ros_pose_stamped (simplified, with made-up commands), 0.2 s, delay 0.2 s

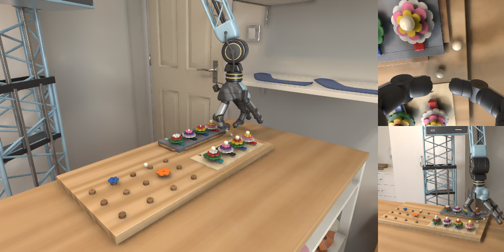R 777 147 58, 0 0 -100, 62 79 0, 20, tips 0 -23 158, 30 125 157, 0 21 160, -30 125 157. Camera 895 -757 373, -28 90 -32, 95 30 -1
pose: {position: {x: 0.7769, y: 0.1474, z: 0.0575}, orientation: {x: -0.327, y: -0.945, z: 0.001, w: 0.001}}
gripper: {position: 0.0204}
thumb: {thumb_x: 0.0000, thumb_y: -0.0231, thumb_z: 0.1578}
index: {index_x: 0.0303, index_y: 0.1249, index_z: 0.1566}
middle: {middle_x: 0.0000, middle_y: 0.0206, middle_z: 0.1604}
ring: {ring_x: -0.0303, ring_y: 0.1246, ring_z: 0.1569}

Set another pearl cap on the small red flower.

pose: {position: {x: 0.7771, y: 0.1475, z: 0.0554}, orientation: {x: -0.326, y: -0.946, z: 0.000, w: 0.000}}
gripper: {position: 0.0206}
thumb: {thumb_x: 0.0000, thumb_y: -0.0233, thumb_z: 0.1578}
index: {index_x: 0.0303, index_y: 0.1243, index_z: 0.1564}
middle: {middle_x: 0.0000, middle_y: 0.0207, middle_z: 0.1603}
ring: {ring_x: -0.0303, ring_y: 0.1253, ring_z: 0.1566}
